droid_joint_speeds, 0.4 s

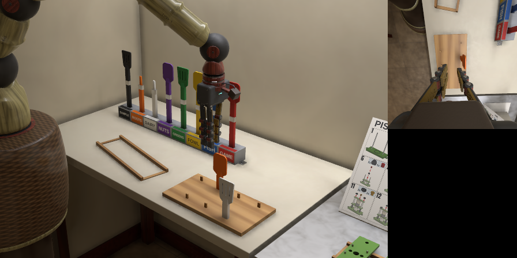R joints 55 27 24 78 1 52 -145, 408 -529 214, 0 2 -100, 100 0 0, 26. Torso joints 281. Base. Camera -670 -1440 889, 67 61 -42, 67 -74 0

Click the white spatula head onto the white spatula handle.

[0.31, 0.35, -0.08, -0.34, 0.00, 0.08, -0.30, 0.80, 0.000, 0.000, 0.000, 0.000]
